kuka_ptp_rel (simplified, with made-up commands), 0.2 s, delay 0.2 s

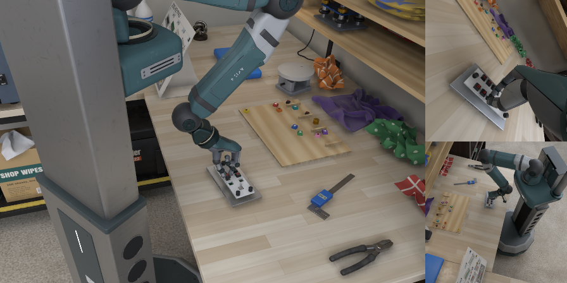R joints 40 91 132 -80 -15, 248 -150 46, -8 -14 -99, 88 -47 0, 1, tips 16 35 124, 16 58 126, 6 45 63. Torso joints 860. Base. Camera -430 -616 761, 64 49 -59, 62 -79 2

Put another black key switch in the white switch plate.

PTP_REL {A1 0.09, A2 0.41, A3 -0.56, A4 0.14, A5 -0.07}
GRIP(0.0)
